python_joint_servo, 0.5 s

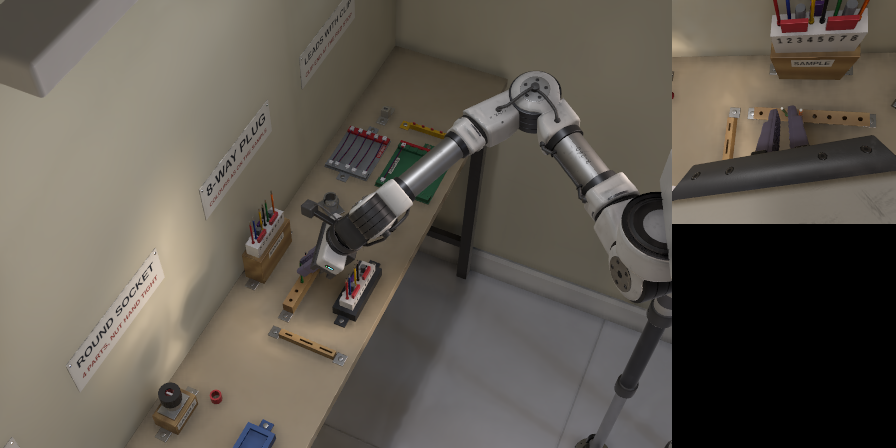R joints 63 100 -103 110 -118 54 64, 834 -91 80, 59 -4 -81, -8 -100 -1, 13. Torso joints 617. Camera 596 928 1534, 10 -61 -79, -99 -13 -3
arm.servo_j([1.106, 1.743, -1.790, 1.917, -2.052, 0.944, 1.114])
arm.gripper.move(0.013)
torso.move(0.617)

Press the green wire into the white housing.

arm.servo_j([1.101, 1.746, -1.792, 1.913, -2.046, 0.950, 1.109])
arm.gripper.move(0.000)
